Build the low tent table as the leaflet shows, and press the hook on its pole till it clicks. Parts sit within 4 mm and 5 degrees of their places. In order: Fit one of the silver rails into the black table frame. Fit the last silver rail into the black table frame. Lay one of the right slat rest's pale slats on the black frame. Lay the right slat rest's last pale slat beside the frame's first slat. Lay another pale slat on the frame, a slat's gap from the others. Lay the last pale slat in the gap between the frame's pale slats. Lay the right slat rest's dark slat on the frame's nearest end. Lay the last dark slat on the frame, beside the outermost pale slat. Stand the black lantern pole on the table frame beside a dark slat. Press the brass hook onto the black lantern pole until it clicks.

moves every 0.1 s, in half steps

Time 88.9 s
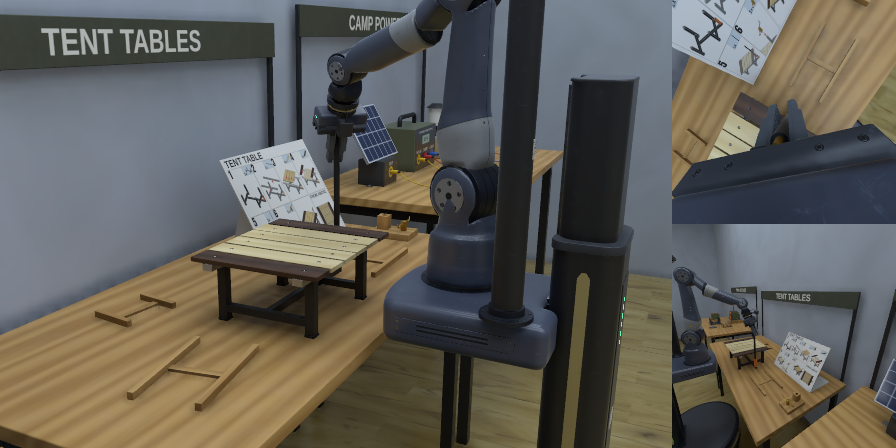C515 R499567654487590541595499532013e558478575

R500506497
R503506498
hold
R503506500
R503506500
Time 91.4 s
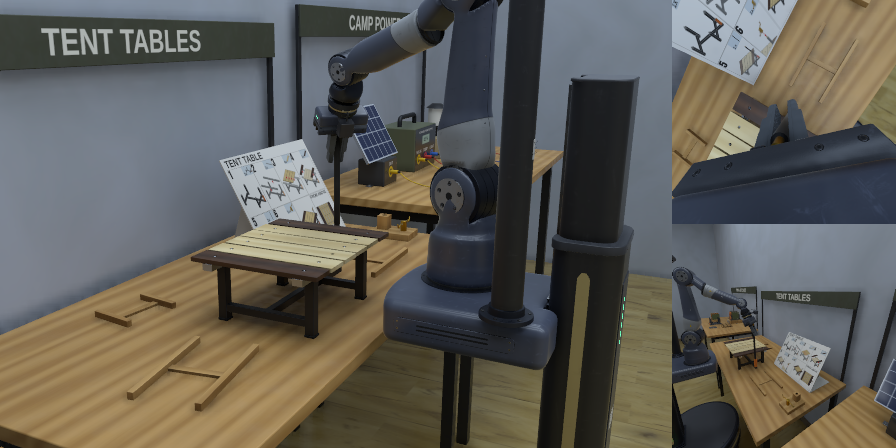C515 R499567654486590542595500532013e559478574

R506506501
R505506504
R504506505499500498500
R502506506
R499506506
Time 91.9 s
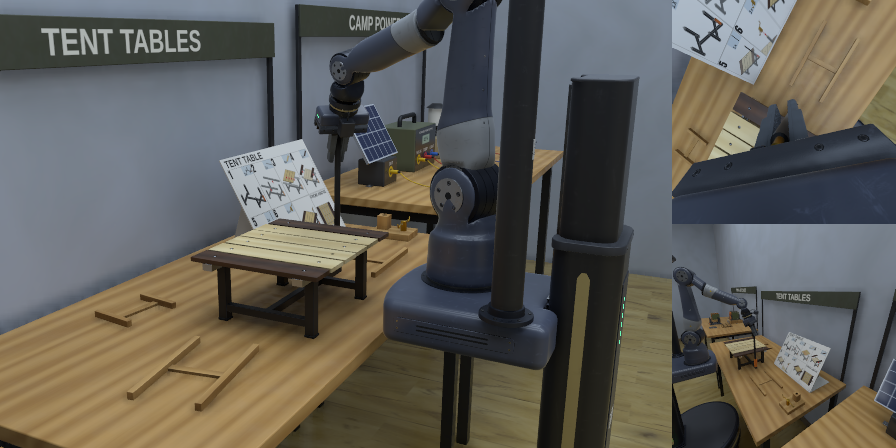C515 R499567654486590540595501532013e559478574

R498506504
R497506502
R496506501
R499506498
R502508499
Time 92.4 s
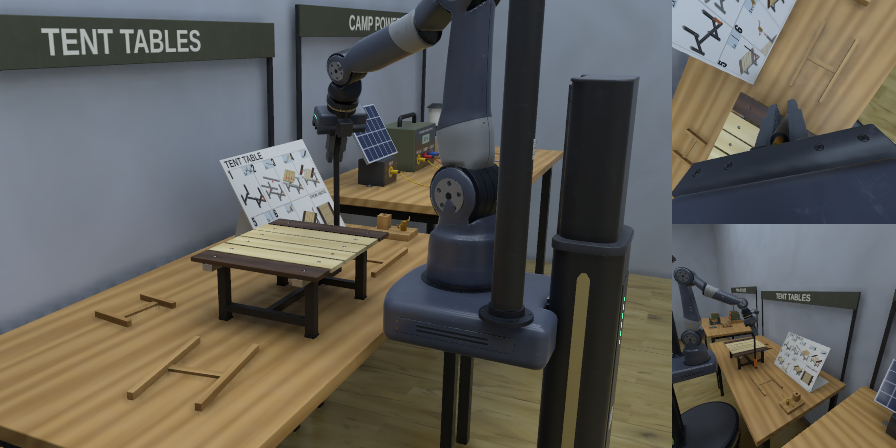C515 R499567654487590541595499532013e558478575

hold
hold
hold
R500490500
R503470498
R516452488
